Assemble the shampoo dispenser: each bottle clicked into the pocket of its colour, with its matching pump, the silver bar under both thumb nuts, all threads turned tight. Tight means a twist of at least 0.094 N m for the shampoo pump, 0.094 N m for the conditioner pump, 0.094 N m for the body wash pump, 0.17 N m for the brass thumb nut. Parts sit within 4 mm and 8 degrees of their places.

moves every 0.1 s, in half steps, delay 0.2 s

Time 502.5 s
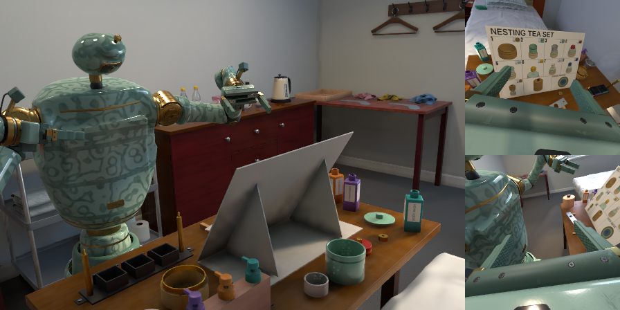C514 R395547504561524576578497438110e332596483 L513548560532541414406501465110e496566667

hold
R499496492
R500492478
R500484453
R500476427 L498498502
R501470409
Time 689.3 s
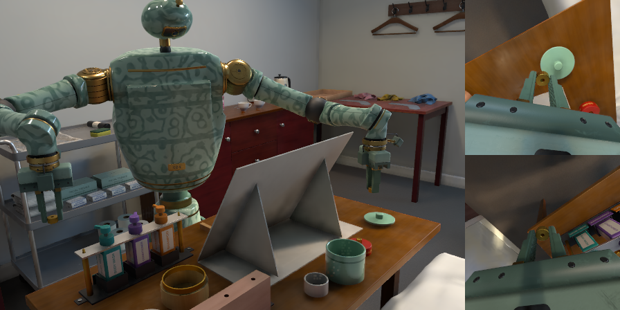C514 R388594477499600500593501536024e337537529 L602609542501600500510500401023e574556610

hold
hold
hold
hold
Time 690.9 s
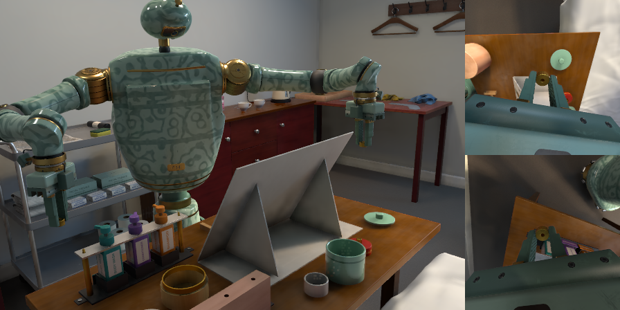C514 R396592469499600500515500599024e346541523 L596573555502600499552498415023e580533624

R522496479500412502500 L407484473500456502500
R522494479500412502500 L401506462501460504500
R522494477500412500500 L400514455502464502500
R522494479500412500500 L400518455500464502500
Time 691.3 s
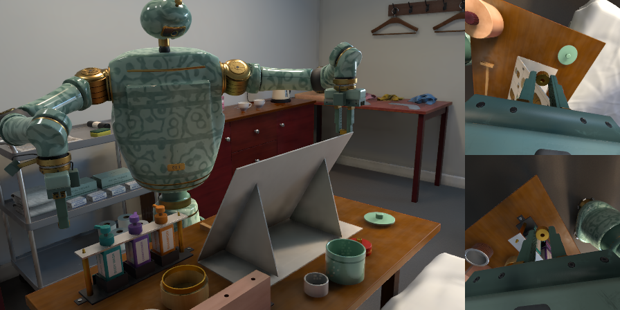C514 R401592465499600500451500587024e353543520 L579565551502600500578498437023e580531622

R520494479500414500500 L402518456500464502500
R522494479500412500500 L402518456500464502500
R522494479500412500500 L402518456500466502500
R522494479498412500500 L402518456500464502500e478520423
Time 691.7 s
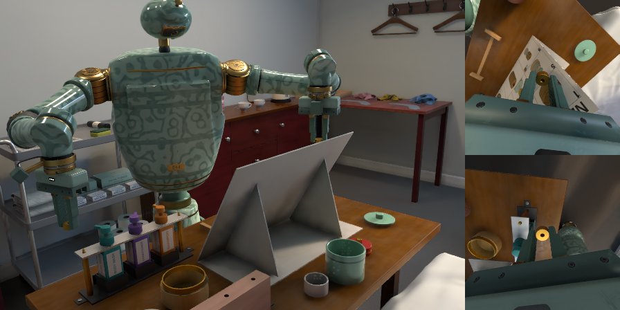C514 R405591460500600500411499546024e361545517 L560569543501600500590499457023e579536609

R522494479498412500500 L404518456500464502500
R521496481500414500500 L404518458500464502500
R519498481500418502500 L402518456500464500500
R515514484498434500500 L402518456498466500500e456510420
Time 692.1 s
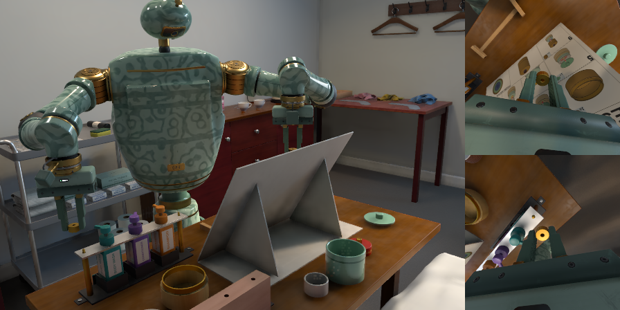C514 R410590455500600500403500474024e370546515 L537574532501600501599500486023e574540592

R510532489498454500500 L402518456498466502500e450512423
R505534495500474500500 L402518458500464502500e445510426
R502524498 L404518456500464502500e441506430
R500512502 L404518456498464502500e436506433
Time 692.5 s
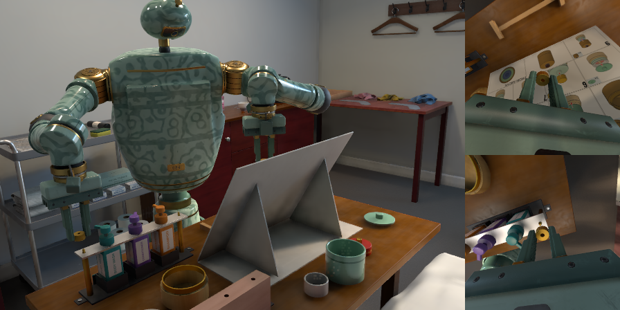C514 R413593452500600500422500438024e377547514 L518578523501600501600499508023e565541575

R500502502 L402518456498464502500e429506436
L402518456500464502500e423506439
L402518456500464502500e420504444
L402518456498464502500e415504450
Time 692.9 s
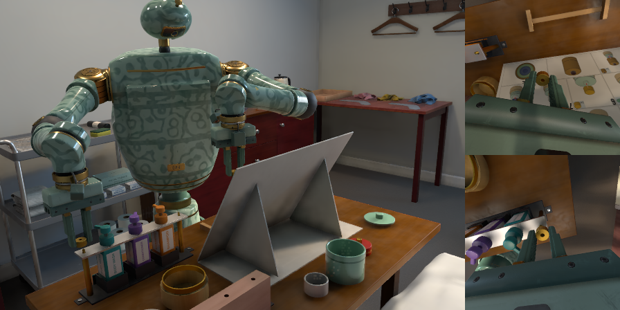C514 R414597452500600500424500435024e378548515 L495582512501600501593499537023e551542559

L404518456498466502500e412504457
L404520456498466502500e407504463
L409522459498466502500e408506471
L428534468498474502500
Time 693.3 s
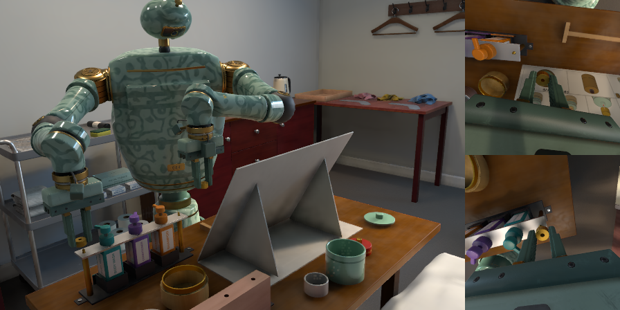C514 R414597452500600500424500435024e378548515 L474586503501600501580499560023e532542548

L455544480500482502500
L479540491500490502500
L495528495
L500514500
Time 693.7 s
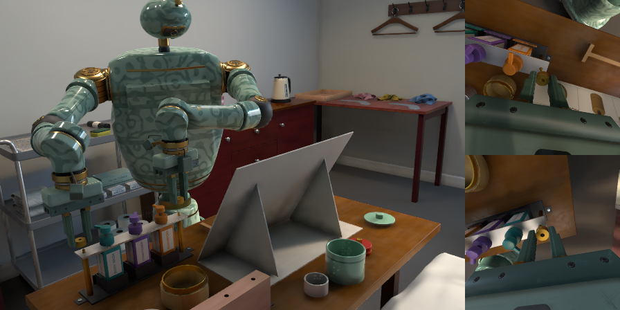C514 R414597452500600500424500435024e378548515 L460594497500600500568499573023e516545544

hold
hold
hold
R504502501500500502500 L502504502501500496500
R506508501499500504500 L504508503501500494500
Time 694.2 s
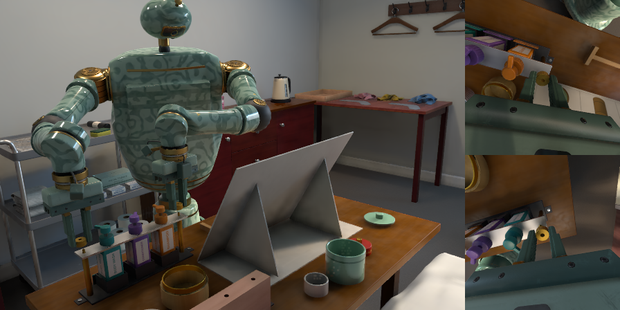C514 R414597452500600500424500435024e378548515 L460597496500600500568500573023e514547544

R506512501 L502512500
R504512503 L500514500
R500512502 L500514502
R500510502 L499512504
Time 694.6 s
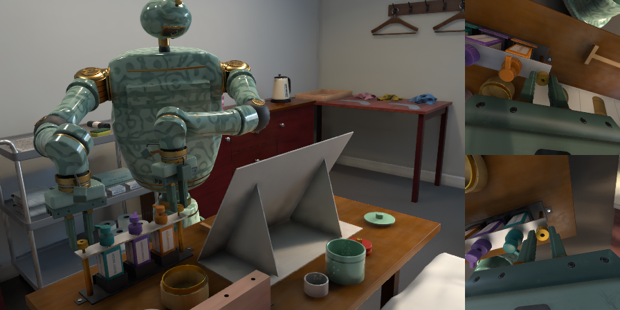C514 R414598452498600500424498435024e380548515 L460599496502600501568498574023e513547544

R500508500 L499514504
hold
hold
L502502500
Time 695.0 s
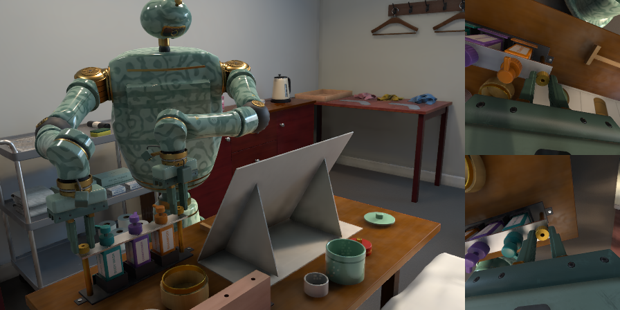C514 R415601452498600500424498435024e380549515 L460600497502600500568499574023e513548544

R500500500500504500500 L502502500500504500500
R500500500500522500500 L502502500500522500500
R500500500500548500500 L502502500502548498500
R500500500498576500500 L502502500502578498500
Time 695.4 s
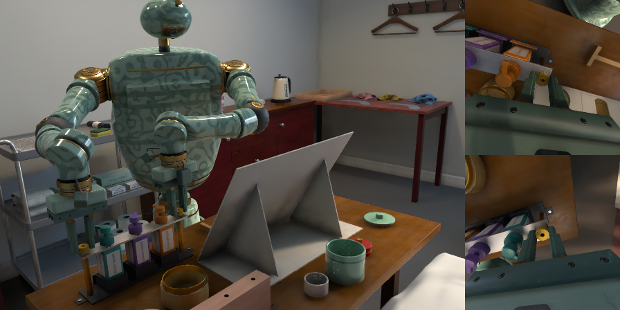C514 R415601452498600500422499437024e380549515 L460601497502600500570499571023e513549545

R500500500498598500500 L502502500502600500500
R500500500498610500500 L502502500502610500500
R500500500498610502500 L504502501502610500500e493522505
R500500500498612502500 L504502501502612500500
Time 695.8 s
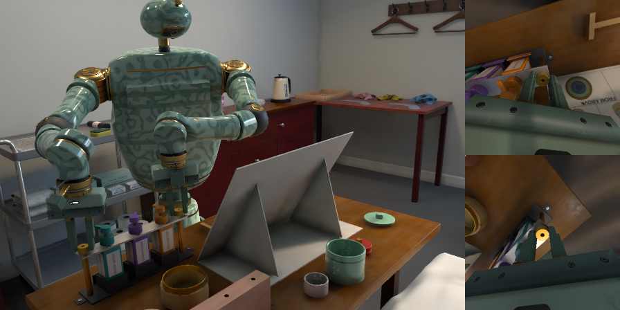C514 R415601452498600500400498493024e380549515 L460601497502600500598498519023e512551545

R500500500496612501500 L504502501502614500500
R500500500496610501500 L504502501502612500500
R500500500498610500500 L504502501502612498500
R500500500498610500500 L504502501502612498500
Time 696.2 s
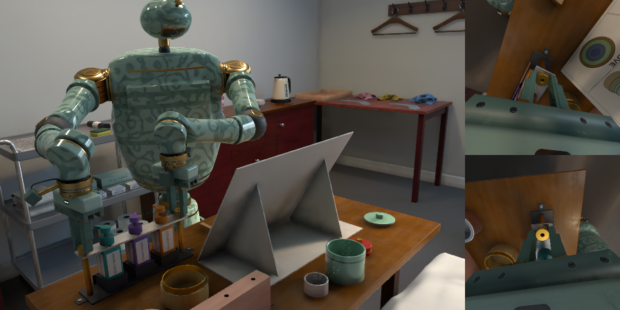C514 R415601452498600500428499569024e380549515 L460601497502600500580499440023e511554546

R500500500496612499500 L504502501502612500500
R500500502496612499500e492494499 L504502501502612500500e491518507
R500500502496612499500 L504502501502614500500
R500500502498610500500 L504502501502612500500
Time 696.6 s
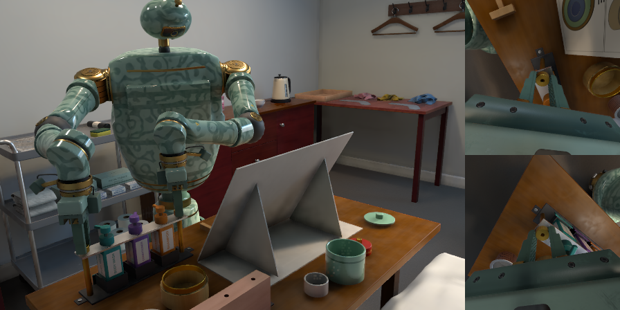C514 R415601452498600500502500600024e380548515 L460601497502600500510500400023e510557547

R500500502498610500500 L504502501502612498500
R500500502498610500500 L504502501502612498500
R500500502498610500500 L504502503502612500500
R500500502498612502500 L504502503502612500500e489516506
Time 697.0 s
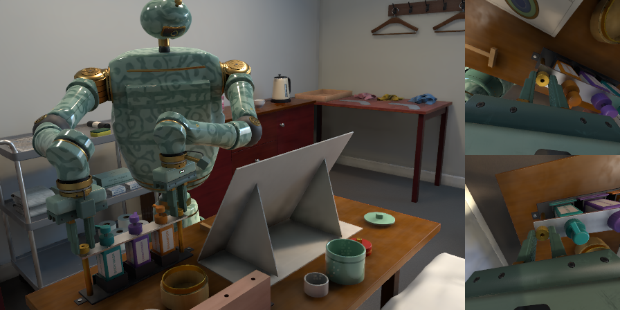C514 R415601452499600500575501566024e379547514 L460601496502600500433502426023e508559548

R500500502498610502500 L504502503502612498500
R500500502496612501500 L504502503502614498500
R500500502496612499500 L504502503502614498500
R500500502498610500500 L504502503502612500500
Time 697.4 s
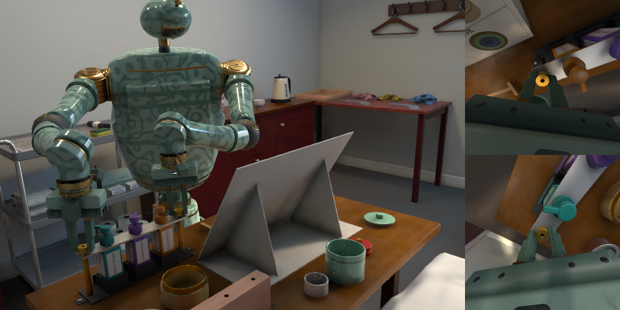C514 R415601452498600500600502500024e379547514 L460601496502600500401502489023e506562549

R500500502498610500500e498490498 L504502503502612500500
R500500502498612500500 L504502503502612498500
R500500502498608500500 L504502503504608499500e489510504
R500500502498588500500 L504502503504588499500
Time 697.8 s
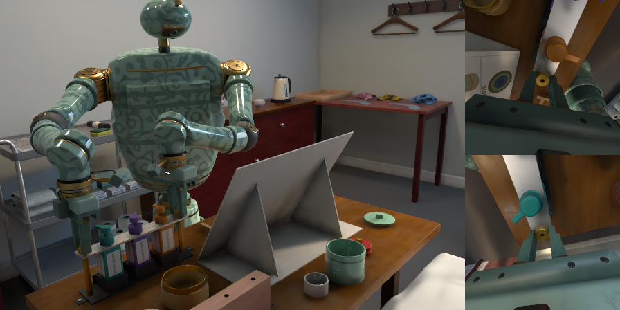C514 R415601452498600500559501419024e378545514 L460601496502600500432502574023e505563550

R500500500498562500500 L504502503502566500500
R500500500498534500500 L504502503500536500500
hold
hold
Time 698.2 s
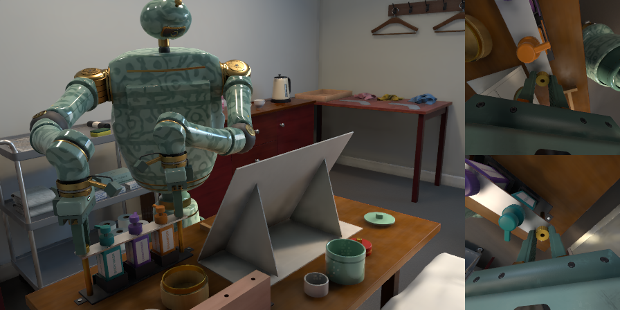C514 R415601452498600501505501400024e378545514 L460601496502600500484500599023e503565551

R500500502500476502510 L504502503502502498500
R500500500500446500500
R502498500500418500500
R502498500500400500500 L504502503500500500500
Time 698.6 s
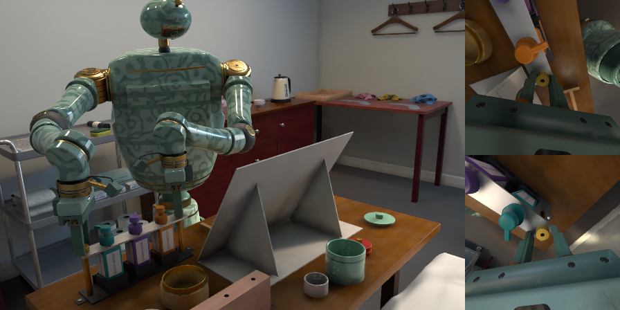C514 R414601452497600500515501401034e378545514 L460601496502600500486500599023e503565551

R502500502502392500500
R502500502502388500500
R502498502502388500500
R500498500502388500500
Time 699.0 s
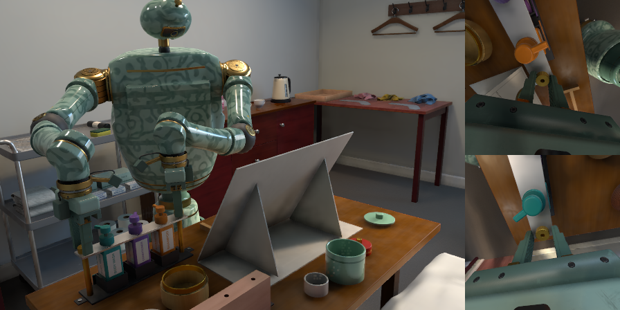C514 R414601452498600500578501437034e378546514 L460601496502600500486500599023e503565551

R500498500502388502500
R500498502502390502500
R502498502504388501500
R502500502504388501500e502496498
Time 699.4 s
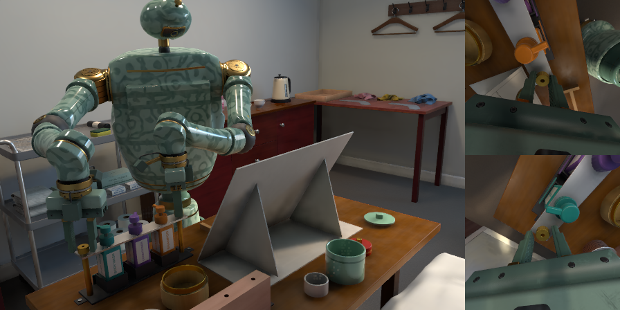C514 R414601452498600499599502515034e378547514 L460601496502600500486500599023e503565551

R500500500502388500500
R500498500502390500500
R500498502502388500500
R502498502502390500500
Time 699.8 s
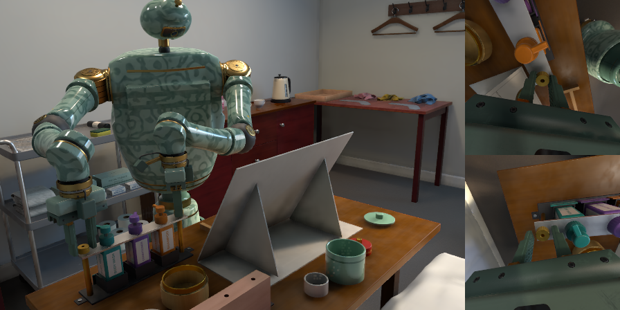C514 R414601452498600500555501584034e379547514 L460601496502600500486500599023e503565551

R500498502502388500500
R500500502502388500500
R502498500502388500500
R502498500502388500500
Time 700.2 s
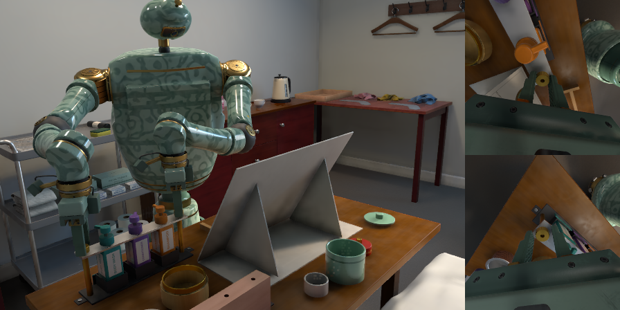C514 R414601452498600500475499597034e379548515 L460601496502600500486500599023e503565551

R502498500502388500500
R500498502500394500500
R500498502500412500500
R500500502500438500485
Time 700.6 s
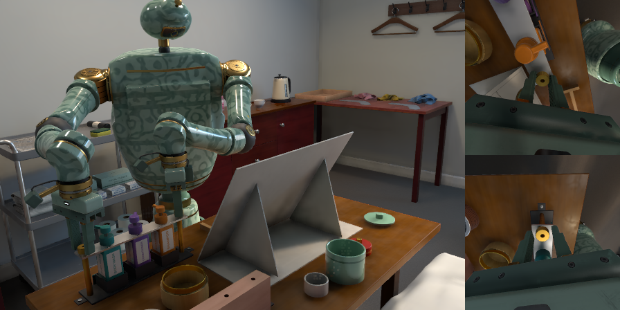C514 R415601452498600501412498547034e380549515 L460601496502600500486500599023e503565551

R502500500500488500500
R500498500500538500500
R500498500498578500500
R500498500498602502500e496490499
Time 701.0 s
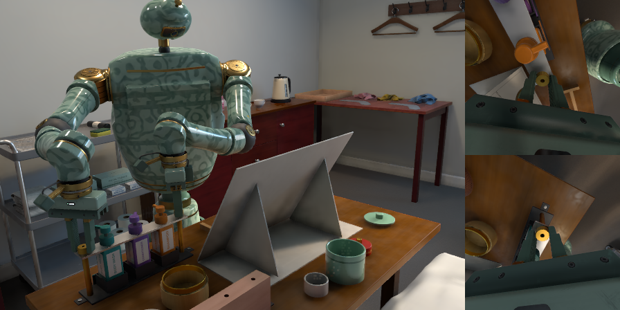C514 R415601452498600500401498516024e380550515 L460601496502600500486500599023e503565551

R500498500498612502493
R500498500498614500504
R500498500496612499500
R500498500496612499500
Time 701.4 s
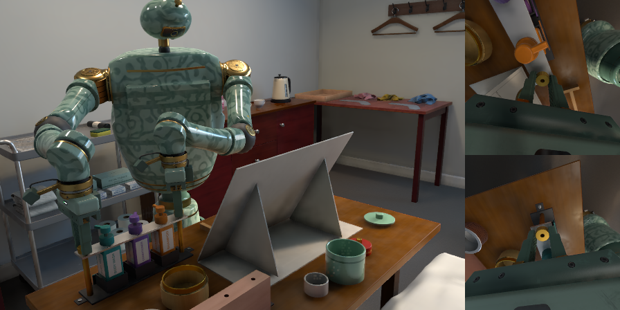C514 R415601452498600500441499581024e380548515 L460601496502600500486500599023e503565551

R500498502498610500500
R500498502498612500500
R500498502496612501500
R500498502496610501500
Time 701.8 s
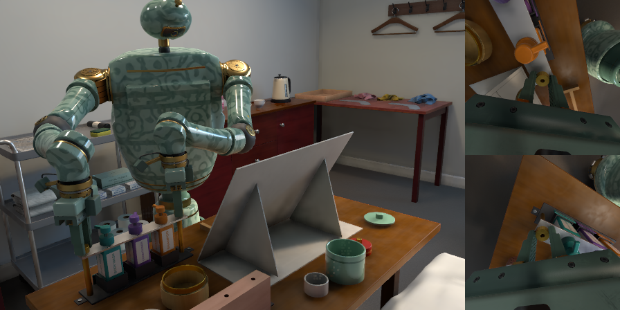C514 R415601452499600501521500598024e379548515 L460601496502600500486500599023e503565551

R500498502496610501500
R500498502498612500500
R500498502498610500500
R500498502498612502500
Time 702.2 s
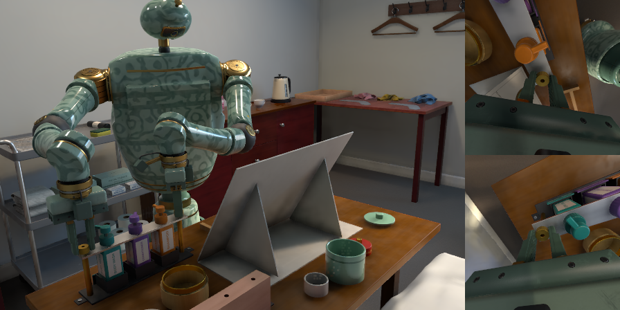C514 R415601452498600500581501559024e379548514 L460601496502600500486500599023e503565551

R500498502496610501500
R500498502496610501500e494490499
R500498502498612500500
R500500502498612500500
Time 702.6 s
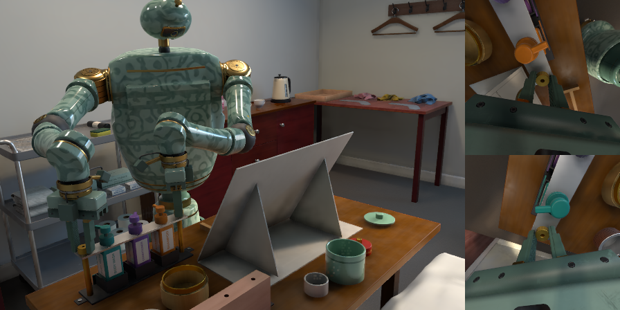C514 R415601452498600500598502481024e378547514 L460601496502600500486500599023e503565551

R500500502498612500500
R500500502498606500500
R500498502498590500500
R500498500498568500500
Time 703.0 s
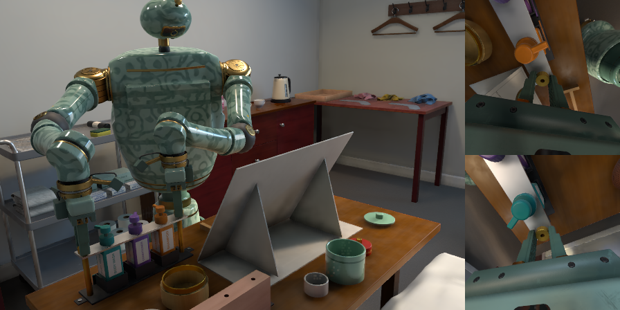C514 R415601452498600500543501410024e378545514 L460601496502600500486500599023e503565551

R500498500498536500500
R500498500498512502500
hold
hold
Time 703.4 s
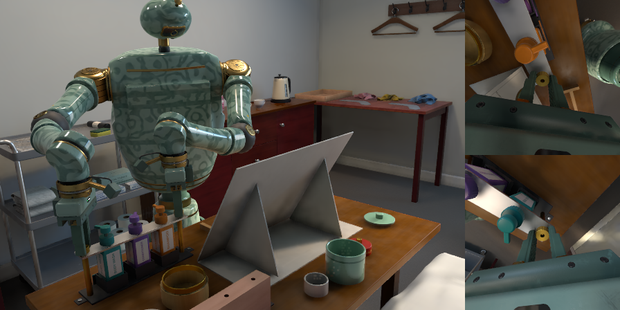C514 R415601452498600501503501400024e378545514 L460601496502600500486500599023e503565551

R500498500498474500510
R500498500500446500500
R500498502500420500500
R502500502502400500500
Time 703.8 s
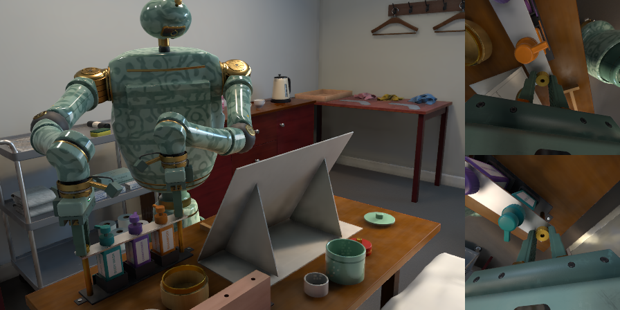C514 R415601452498600500510500400024e378545514 L460601496502600500486500599023e503565551

R502500500502390500500
R502500500502390500500
R500498502502390500500
R500498502502388500500
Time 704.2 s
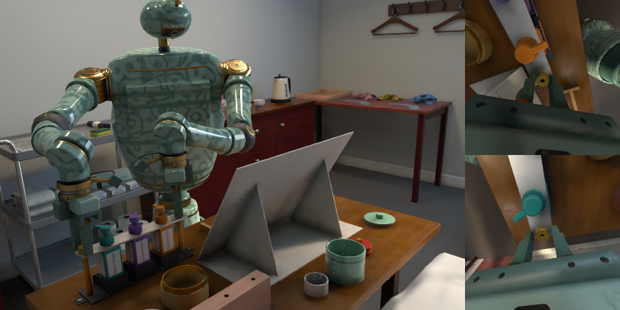C514 R415602452498600500578501438034e378546514 L460601496502600500486500599023e503565551

R502498502502388500500
R502498502502388500500
R502500502502390500500
R500500500502390502500
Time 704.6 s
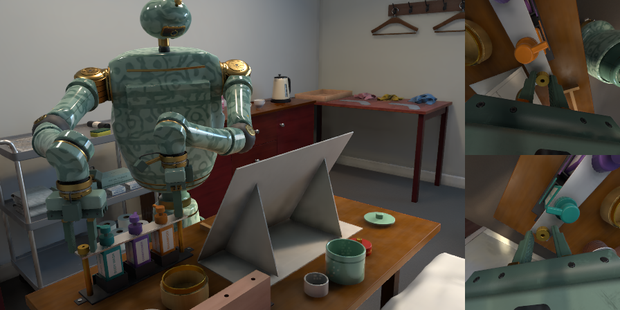C514 R415601452498600500599502516034e379547515 L460601496502600500486500599023e503565551

R500498500502388502500
R502498502502388500500e498496498
R502498502502390500500
R500498500502388500500
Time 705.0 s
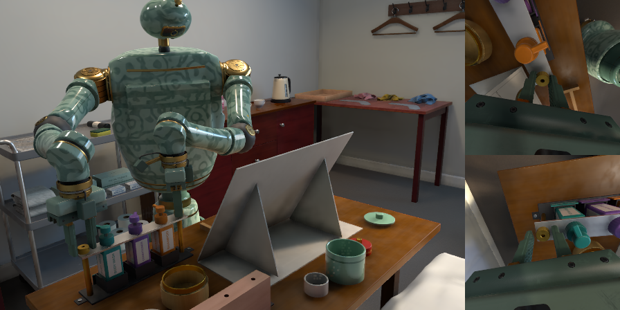C514 R414601452498600500555501584034e379548515 L460601496502600500486500599023e503565551

R500498500502388500500
R500498502502388500500
R502498502502388500500
R502498502502390500500
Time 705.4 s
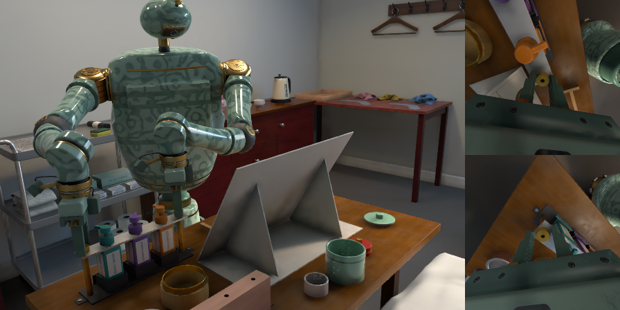C514 R414601452498600500475499597034e379548515 L460601496502600500486500599023e503565551

R502498502502390500500
R500500500502392500500
R500500500502410500500
R500498502500438500485
